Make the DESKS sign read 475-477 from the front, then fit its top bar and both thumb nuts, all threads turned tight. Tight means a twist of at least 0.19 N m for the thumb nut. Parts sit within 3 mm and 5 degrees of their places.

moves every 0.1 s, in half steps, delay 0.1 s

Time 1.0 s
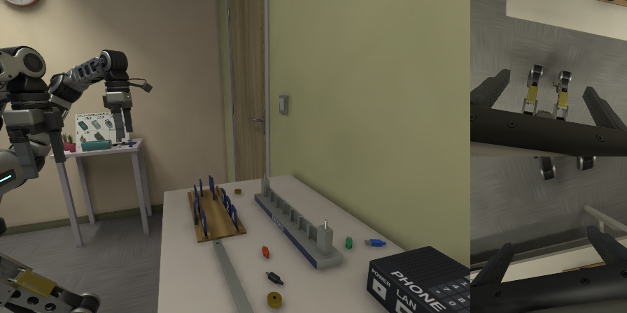C514 R394537377500600500480500598110e372497310 L411529441500600500520500402110e350490476

hold
B504500500
B515500501
B529500503
B543500504
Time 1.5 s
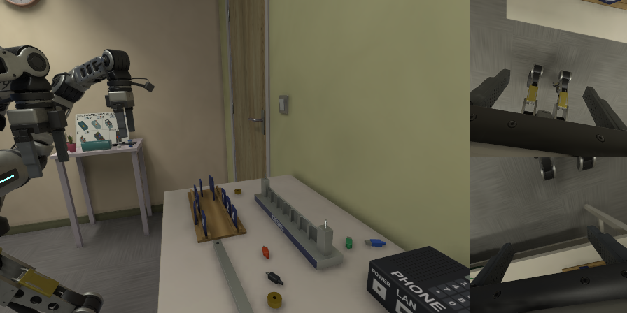C514 R397537378500600500480500598110e375497311 L415529441500600500520500402110e352490476

B553500504
B559500504
B560500505
B557501505
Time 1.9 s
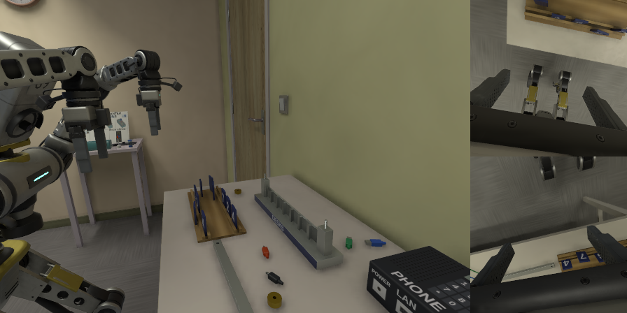C514 R421537384500600500479500598110e397497316 L437529448500600500522500402110e372490481

B550501504
B539500503
B526500502
B512500501
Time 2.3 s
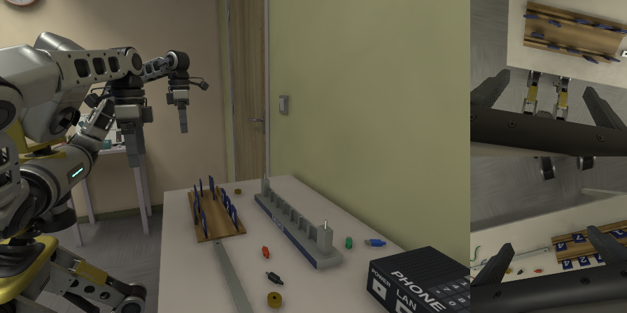C514 R441537390500600500477500597110e419497322 L457530453500600500523500403110e393490487

hold
B500500500
B501500500
B503500500
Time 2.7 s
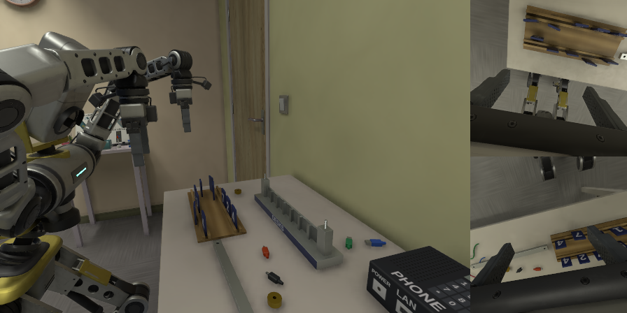C514 R442537390500600500477500597110e422497323 L458529454500600500523500403110e396490487

B504500500
B506500501
B507500501
B507500501
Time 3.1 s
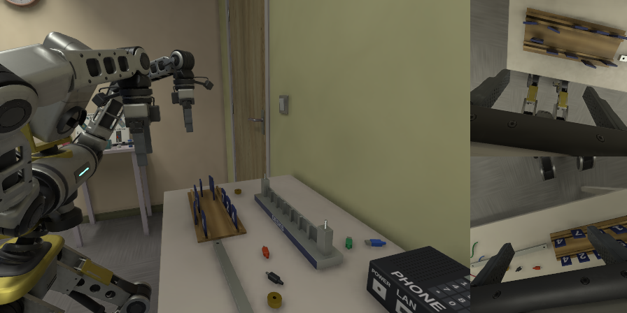C514 R444537391500600500477500597110e424497323 L460529454500600500523500403110e397490488

B507500500
B508500500
B509500501
B509500501
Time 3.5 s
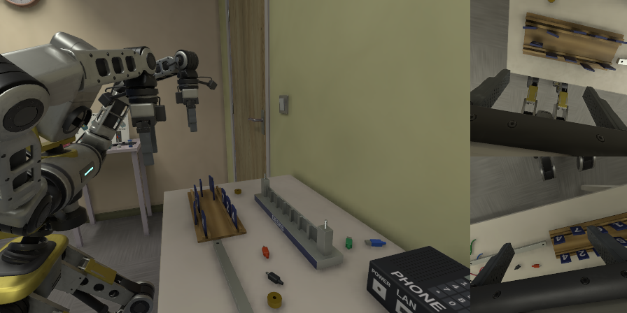C514 R447537391500600500477500597110e427497324 L463529455500600500523500403110e400490488

B509500501
B510500501
B510500501
B511500501
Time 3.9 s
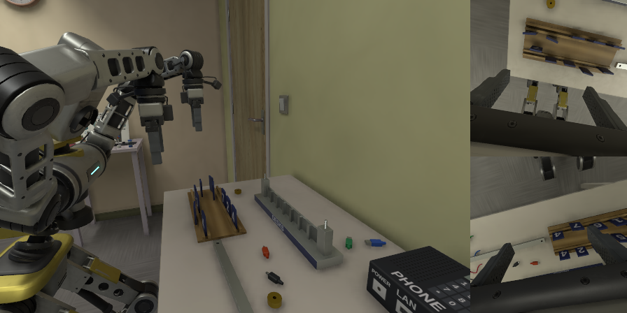C514 R452537393500600500477500597110e431497325 L467529457500600500523500403110e404490490

B511500501
B511500501
B511500500
B511500500
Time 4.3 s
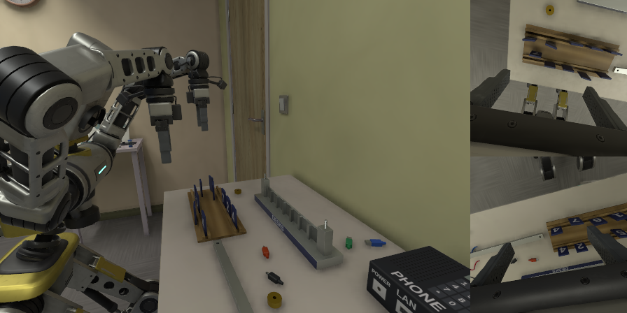C514 R456537394500600500477500597110e436497326 L471529458500600500524500403110e408490491

B510500501
B510500501
B510500501
B510500501
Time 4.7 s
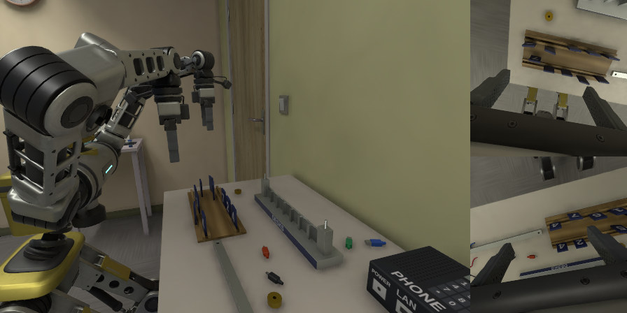C514 R461537395500600500476500597110e441497327 L475529459500600500524500403110e412490492

B509500501
B508500501
B508500500
B508500500
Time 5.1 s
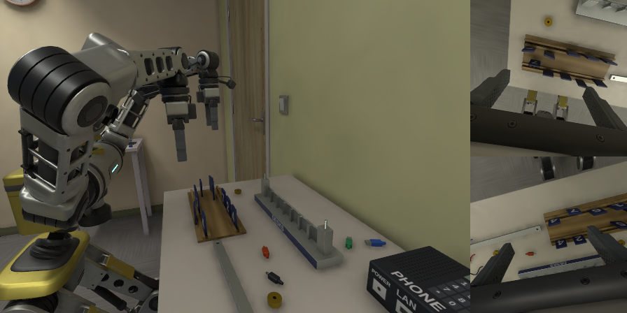C514 R464537396500600500476500597110e445497328 L479529460500600500524500403110e416490493

B507500501
B506500501
B505500500
B504500500
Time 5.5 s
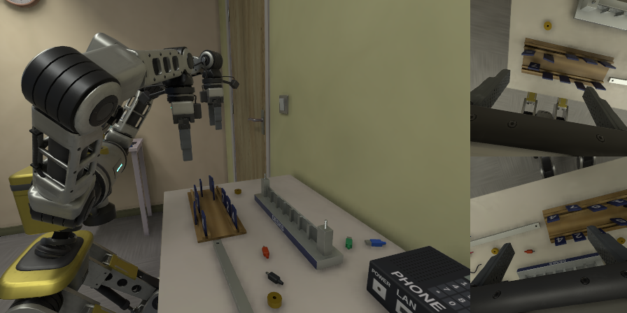C514 R467537397500600500476500597110e448497329 L482529461500600500524500403110e419490494

B503500500
hold
B501500500
hold
hold
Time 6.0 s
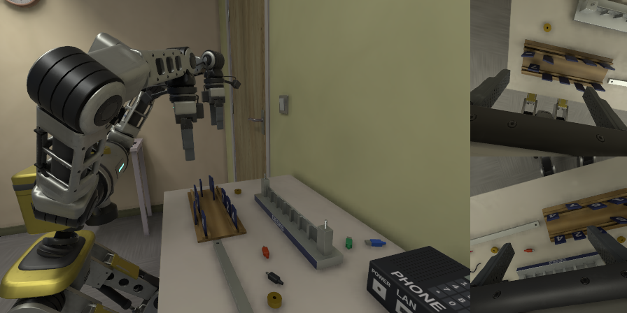C514 R468537397500600500476500597110e449497330 L483529462500600500524500403110e420490494

hold
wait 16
R500496500 L500496500
R500484500e500484500 L500484500e500484500
R500468500e500466500 L500468500e500466500
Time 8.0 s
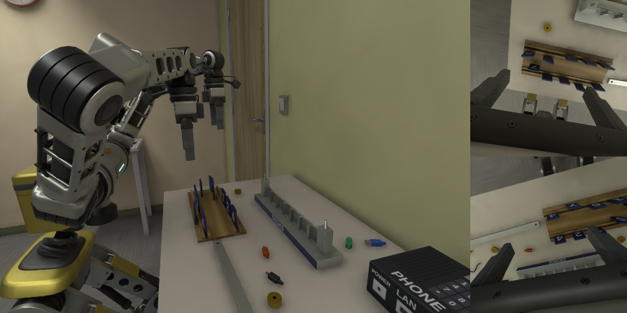C514 R468537397500600500476500597110e450497330 L483529462500600500524500403110e420490494

R500456500e500456500 L500456500e500456500
R500448500e499456502 L500448500e501456498
R500448500e499456502 L500450500e501458498
R500456500e500458500 L500456500e500458500
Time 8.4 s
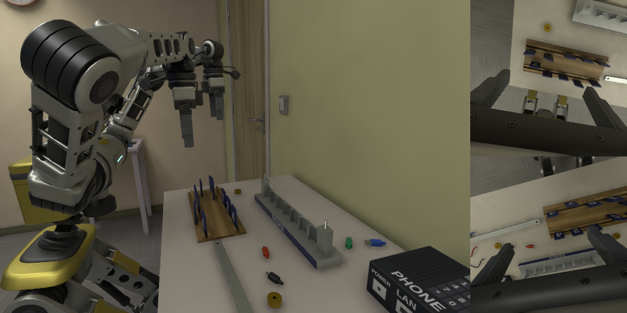C514 R469527398500600500476500597110e449489330 L483520462500600500524500403110e420481494

R500458500e500458500 L500458500e500458500
R500460500e500458500 L500458500e500458500
R500460500e500458500 L500460500e500458500
R500458500e500458500 L500458500e500458500
